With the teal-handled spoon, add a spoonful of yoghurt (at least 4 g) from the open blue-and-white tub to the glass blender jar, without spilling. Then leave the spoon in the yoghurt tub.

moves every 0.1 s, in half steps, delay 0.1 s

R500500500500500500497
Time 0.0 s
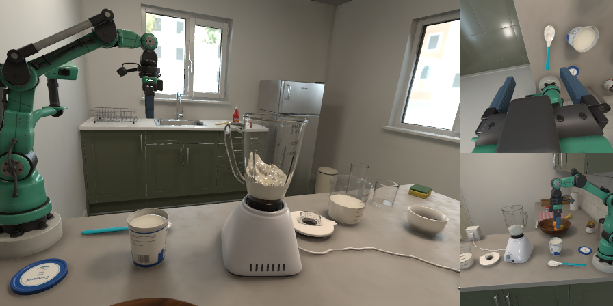C515 R448524425500600500533500406076

R498510497
R495526492500502500488
R490554481500506500500
R486582471500508500490
R481600464500510500500
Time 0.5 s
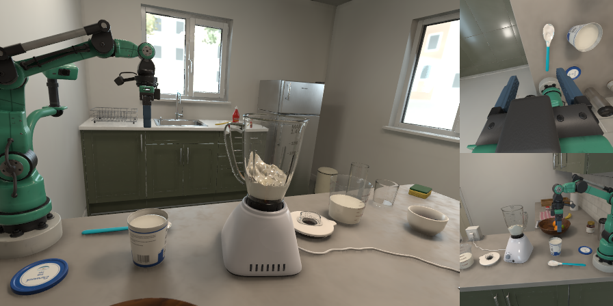C515 R446534421500600500530500405054

R479610461500510500491
R476612460500510500500
R478612462500510500494
R481614464498508501500
R482616466498506501500
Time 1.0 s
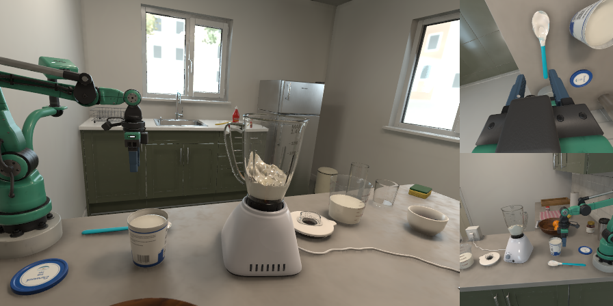C515 R440565411500600500521500402039

R486616471500506500500
R487614477
R490596485
R493572490
R496540493
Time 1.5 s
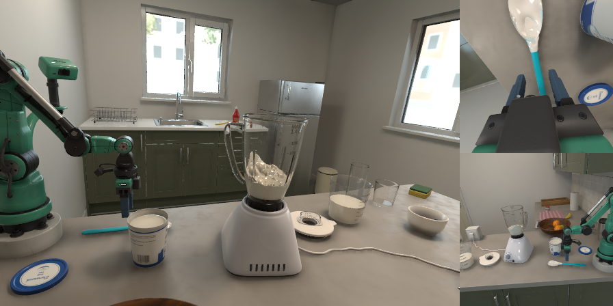C515 R437591406500600500519500402039

R498518497
hold
hold
R500502500
R498518501
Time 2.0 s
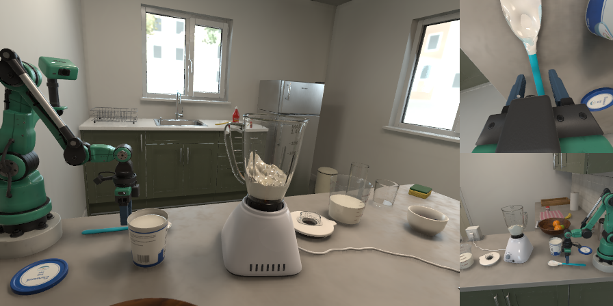C515 R437593405500600500519500402039

R498534501
R500540500
R500536500
R500524500
hold
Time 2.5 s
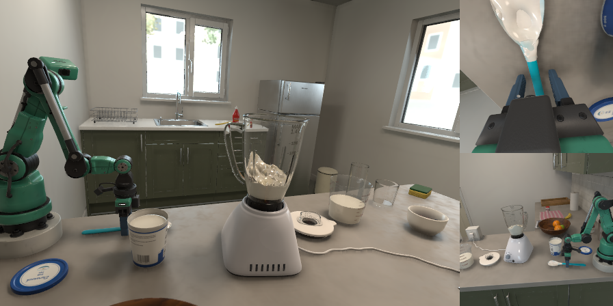C515 R437602405500600500519500402039

hold
R500500500500502500461
hold
hold
hold
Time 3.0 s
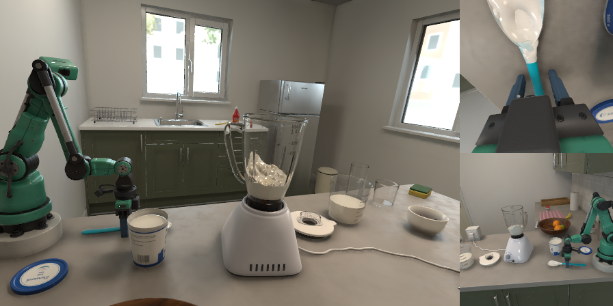C515 R437602405500600500518500402034

hold
hold
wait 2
R517484511
R536472522
R562474536500498500500
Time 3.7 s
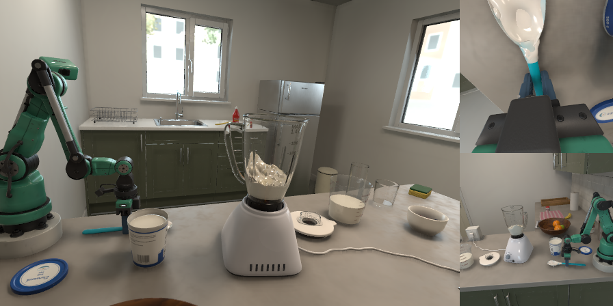C515 R439600407500600500518500402014

R584484548
R594492556500500500500
R601498558
R601500558
R601502558
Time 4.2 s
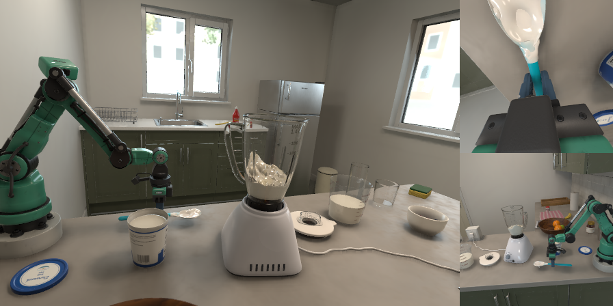C515 R462597420499600500518500402014

R595508557
R583514551
R563522538
R543528525502500499520
R522520512
